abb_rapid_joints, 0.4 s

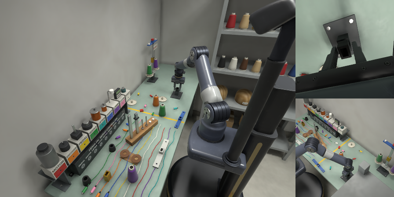R joints 54 56 64 0 60 -145, 389 -457 68, 0 0 -100, -100 0 0, 37. Torso joints 437. Base. Camera 125 785 830, 34 -75 -57, -92 -40 -2
MoveAbsJ [54.3,55.6,63.8,0.1,60.3,-144.6], vmax, fine, tool0;
g_MoveTo 36.9;
Set_torso [437.4];
Set_base [0.0,0.0,0.0];

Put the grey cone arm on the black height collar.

MoveAbsJ [53.0,49.8,69.0,0.1,60.9,-143.2], vmax, fine, tool0;
